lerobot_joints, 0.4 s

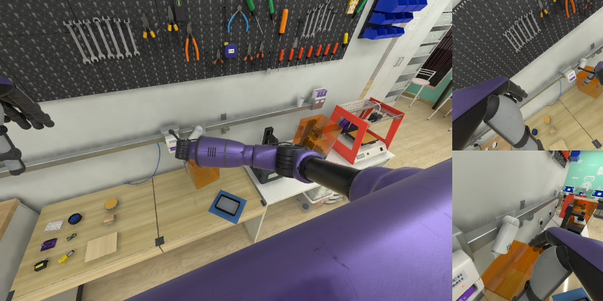R joints 55 13 -75 72 10 -93 143, 923 -174 983, 46 11 -88, 24 -97 0, 168, tips 29 -25 213, 37 190 215, 7 185 219, -22 185 212, -50 186 177. L joints 86 57 -59 127 69 -98 62, 658 341 1465, 0 0 -100, -100 0 0, 168, tips 26 19 216, 37 -182 218, 7 -183 219, -22 -184 213, -49 -181 180. Torso joints 746. Camera 115 -30 1788, 67 -26 -69, -36 -93 1
{"right_j1.pos": 54.8, "right_j2.pos": 12.9, "right_j3.pos": -75.2, "right_j4.pos": 72.2, "right_j5.pos": 10.3, "right_j6.pos": -93.4, "right_j7.pos": 143.1, "right_grip.pos": 100, "right_thumb_x.pos": 28.8, "right_thumb_y.pos": -25.0, "right_thumb_z.pos": 213.0, "right_index_x.pos": 37.2, "right_index_y.pos": 189.6, "right_index_z.pos": 215.5, "right_middle_x.pos": 7.0, "right_middle_y.pos": 185.1, "right_middle_z.pos": 218.6, "right_ring_x.pos": -21.8, "right_ring_y.pos": 184.5, "right_ring_z.pos": 212.3, "right_little_x.pos": -50.1, "right_little_y.pos": 185.9, "right_little_z.pos": 176.8, "left_j1.pos": 86.3, "left_j2.pos": 57.1, "left_j3.pos": -59.5, "left_j4.pos": 126.6, "left_j5.pos": 69.4, "left_j6.pos": -97.8, "left_j7.pos": 62.1, "left_grip.pos": 100, "left_thumb_x.pos": 26.4, "left_thumb_y.pos": 18.5, "left_thumb_z.pos": 216.2, "left_index_x.pos": 36.8, "left_index_y.pos": -182.5, "left_index_z.pos": 218.3, "left_middle_x.pos": 7.0, "left_middle_y.pos": -183.0, "left_middle_z.pos": 219.2, "left_ring_x.pos": -21.9, "left_ring_y.pos": -183.9, "left_ring_z.pos": 212.8, "left_little_x.pos": -49.0, "left_little_y.pos": -180.8, "left_little_z.pos": 180.0, "t1.pos": 746.1}

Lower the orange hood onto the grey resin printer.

{"right_j1.pos": 51.9, "right_j2.pos": 13.9, "right_j3.pos": -76.8, "right_j4.pos": 83.2, "right_j5.pos": 8.9, "right_j6.pos": -101.9, "right_j7.pos": 146.9, "right_grip.pos": 100, "right_thumb_x.pos": 18.3, "right_thumb_y.pos": -2.4, "right_thumb_z.pos": 215.9, "right_index_x.pos": 36.2, "right_index_y.pos": 168.3, "right_index_z.pos": 222.6, "right_middle_x.pos": 7.3, "right_middle_y.pos": 175.9, "right_middle_z.pos": 219.7, "right_ring_x.pos": -20.8, "right_ring_y.pos": 180.2, "right_ring_z.pos": 213.4, "right_little_x.pos": -45.7, "right_little_y.pos": 183.6, "right_little_z.pos": 177.8, "left_j1.pos": 86.3, "left_j2.pos": 57.0, "left_j3.pos": -59.5, "left_j4.pos": 126.6, "left_j5.pos": 69.4, "left_j6.pos": -97.8, "left_j7.pos": 62.1, "left_grip.pos": 100, "left_thumb_x.pos": 26.5, "left_thumb_y.pos": 18.5, "left_thumb_z.pos": 216.2, "left_index_x.pos": 36.8, "left_index_y.pos": -182.5, "left_index_z.pos": 218.3, "left_middle_x.pos": 7.0, "left_middle_y.pos": -183.0, "left_middle_z.pos": 219.2, "left_ring_x.pos": -21.9, "left_ring_y.pos": -183.9, "left_ring_z.pos": 212.8, "left_little_x.pos": -49.0, "left_little_y.pos": -180.8, "left_little_z.pos": 180.0, "t1.pos": 746.3}
